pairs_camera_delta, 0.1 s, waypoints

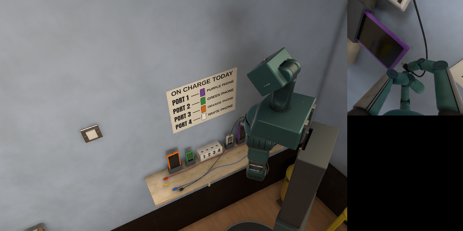R 449 39 1570, -28 -25 93, -36 -87 -35, 23, tips 0 29 105, 14 8 138, -12 7 137. Base. Camera 1285, -12 -75 -65

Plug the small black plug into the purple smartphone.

position x=+0 y=+1 z=+1 grip=-15 thumb thumb_x=+0 thumb_y=+0 thumb_z=-1 index index_x=-10 index_y=-6 index_z=-7 middle middle_x=+9 middle_y=-6 middle_z=-6
